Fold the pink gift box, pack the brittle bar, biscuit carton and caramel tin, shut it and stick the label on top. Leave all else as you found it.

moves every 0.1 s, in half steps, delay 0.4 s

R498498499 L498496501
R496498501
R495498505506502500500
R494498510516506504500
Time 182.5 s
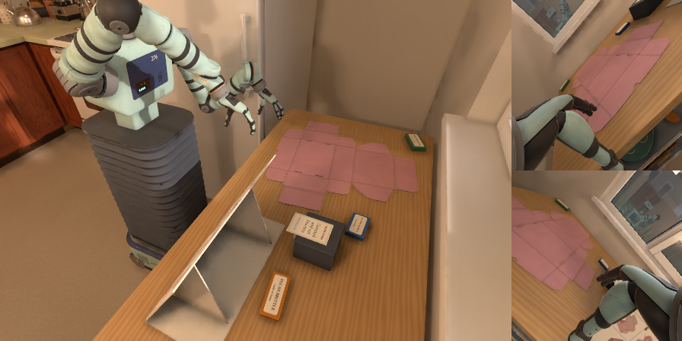C540 R485626458500600500590500457081t513490603i518589604m503590605e425533426 L513657535500600500410500543080t513510603i518411604m503411605e440658569

R492500517522510506500e498508484
R488498524533514507500e498510484
R489494534544518508500e494514471
R490486540553524510500e492518463
R496474545561528512500e488522456
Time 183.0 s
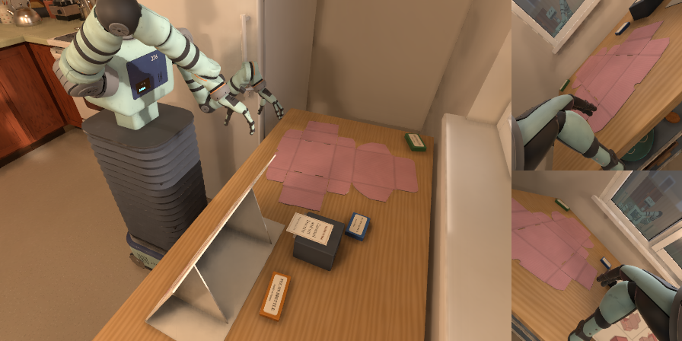C540 R484626460498600508589506454081t513490603i518589604m503590605e425534424 L513657535500600500410500543080t513510603i518411604m503411605e440658569

R501462549570532514500e487528452
R500464566583542520500e496540455
R494470589597554535500e510558462 L498496499
R498466598607564549500e519576464
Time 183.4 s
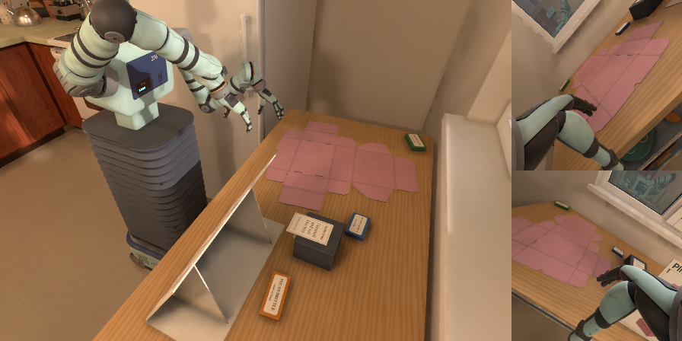C540 R482624469495590542579530447081t513490603i518589604m503590605e423537416 L513657535500600500410500543080t513510603i518411604m503411605e440658569

R510452589613572562500e519584465
R525440566618578573500e513588463
R539436535623580582500e509598466
R552442500625582592500e500604463
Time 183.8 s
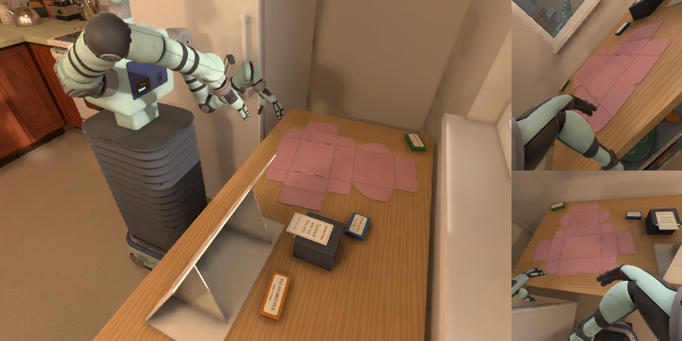C540 R483616488506545589549577458081t513490603i518589604m503590605e424548408 L513657535500600500410500543080t513510603i518411604m503411605e440658569

R549456476621576591500e495608468
R529462463607568572500e485586469
R538442427605572562500e475554470
R554434381608580565500e469536469
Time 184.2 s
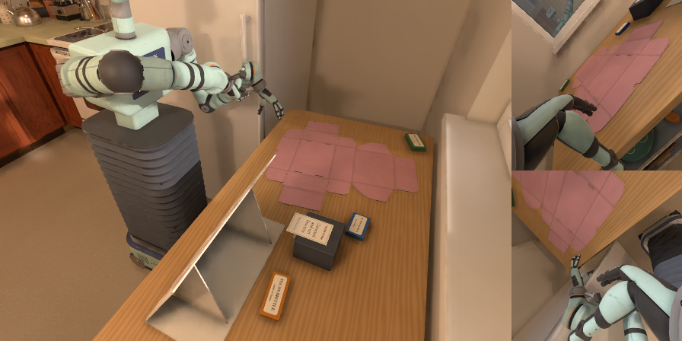C540 R492601499557480580488594533081t513490603i518589604m503590605e426566402 L513657535500600500410500543080t513510603i518411604m503411605e440658569

R549448355610584567500e464528467
R528476347609582563500e465526472
R504500351604580560500e463522473
R481516364597578558500e464518475
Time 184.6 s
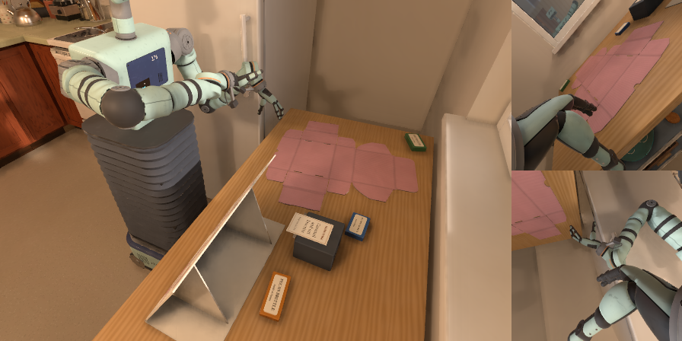C540 R504590484598485514490525596081t513490603i518589604m503590605e421577395 L513657535500600500410500543080t513510603i518411604m503411605e440658569

R458524381588574554500e464514477
R441530400579570551500e465512479
R429530416569566547500e463510479
R420526431560562543500e467506484
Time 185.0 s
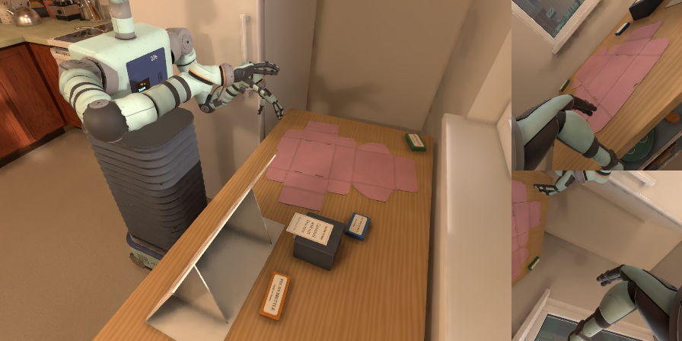C540 R508589449583545466553460575081t513490603i518589604m503590605e413581389 L513657535500600500410500543080t513510603i518411604m503411605e440658569

R418522444551556540500e467504484
R417516455542550538500e469504486
R421508464533544535500e474502489
R427502471525536530500e477500492
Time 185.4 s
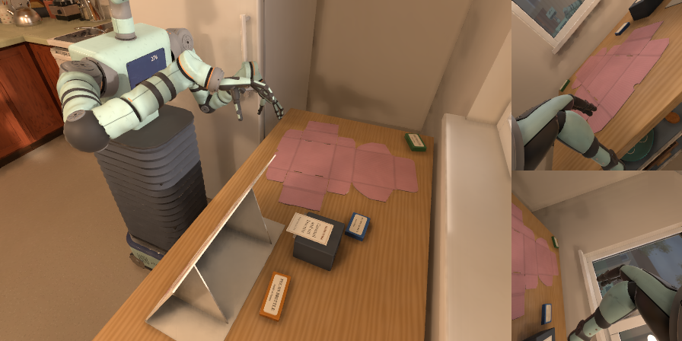C540 R494597428540588474592462511081t513490603i518589604m503590605e404584384 L513657535500600500410500543080t513510603i518411604m503411605e440658569

R433498477520530528500e479500493
R441496481515526523500e484500494
R450494485509522518500e486500496
R459494489506516515500e489498497
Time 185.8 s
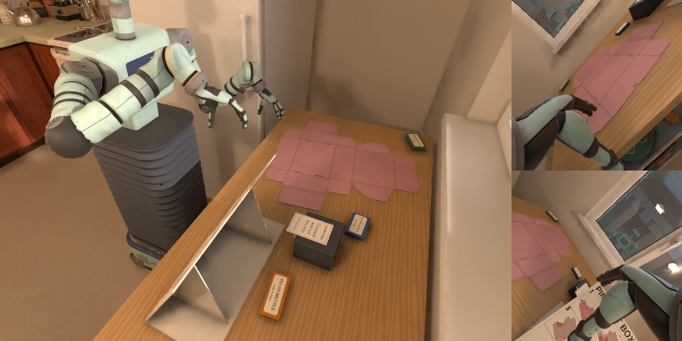C540 R475601419509599494595490470081t513490603i518589604m503590605e396584381 L513657535500600500410500543080t513510603i518411604m503411605e440658568

R468492490506512513500e491500496
R476494494505508509500e496498499
R485494498e498498501
R494494500501502502500e500500500
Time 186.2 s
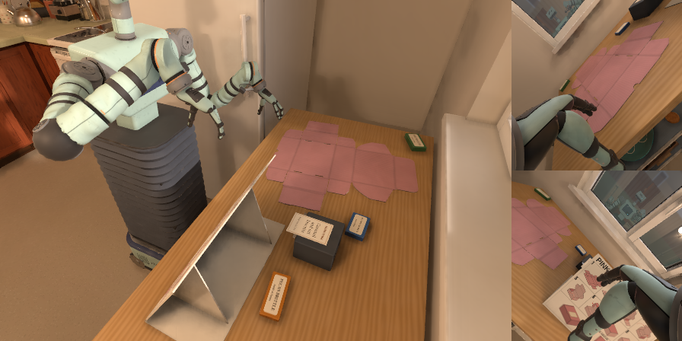C540 R463601415493600504588508453081t513490603i518589604m503590605e392584380 L513656535500600500410500543080t513510603i518411604m503411605e440658569

hold
hold
hold
hold
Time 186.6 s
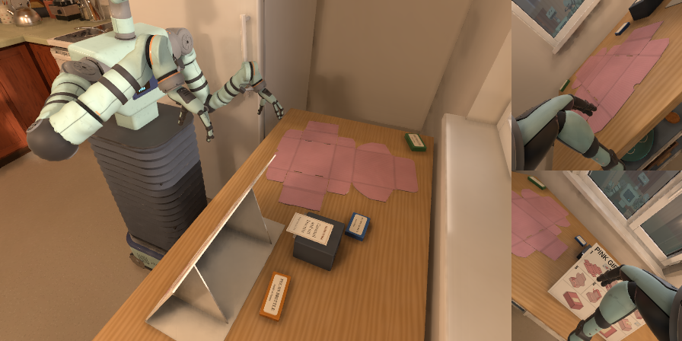C540 R459600414488599507585514449081t513490603i518589604m503590605e391584379 L513657535500600500410500543080t513510603i518411604m503411605e440658569

R497496503
R497494503
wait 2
Rt500501500i500499500m500499500 L491494474500514500500e514494519
Rt500506501i500494501m500493500 L481492447500528500500e522492521
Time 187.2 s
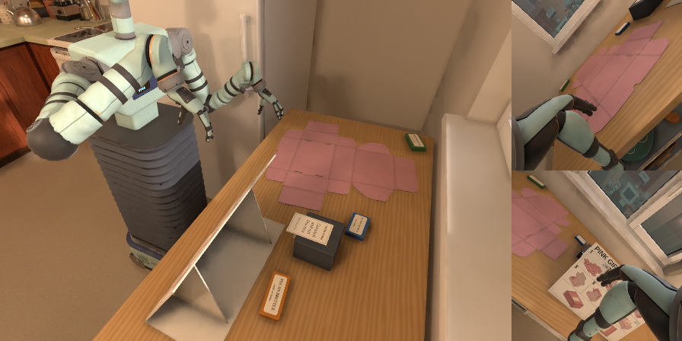C540 R458600414488599508585514449081t513490603i518589604m503590605e391584379 L513657535500600500410500543080t513510603i518411604m503411605e440658569

R497498503t500511501i500489501m500488500 L479490439500532500500
R496498501t500515501i500486501m500488500 L480490437498532501500
Rt500513500i500488500m500488500 L478490438498532501500
Rt500512500i500489500m500488500 L479488439498532501500
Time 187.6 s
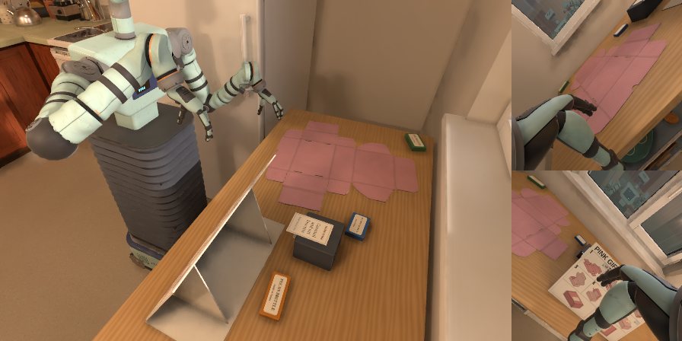C540 R458600414488599508585514449081t513490603i518588605m503589605e391584379 L512656531500600501413500549080t513510603i518411604m503411605e442657571

Rt500512500i500489500m500488500 L479490439498534501500
Rt500506500i500490500m500489500 L479490439498534501500
Rt500504500i500495500m500495500 L479488439498532501500e522492469
Rt500503500i500497500m500496500 L481490445500530500500e518492468
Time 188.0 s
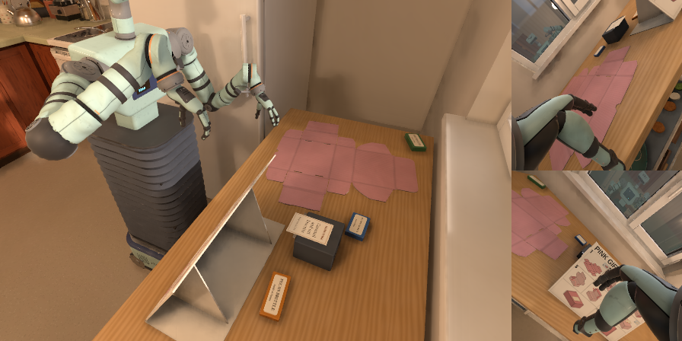C540 R458600414488599508585514449055t513506605i518573605m503574605e391584379 L507655517500600500428500569080t513510603i518411604m503411605e447656567

Rt500503500 L488494466500518500500
Ri500497500
Rt501512498i500491498m500495499
Rt500502500i500499500m500499500
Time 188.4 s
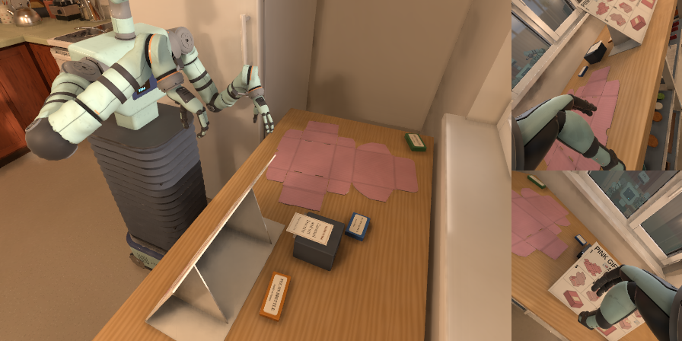C540 R458600414488599507585514449037t513514605i518563606m504563605e391583379 L503653503500600500447500585080t513510603i518411604m503411605e451654561

Ri500502500 L499496502
hold
Rm500501500 B502497502
Rm500501500 B507489507
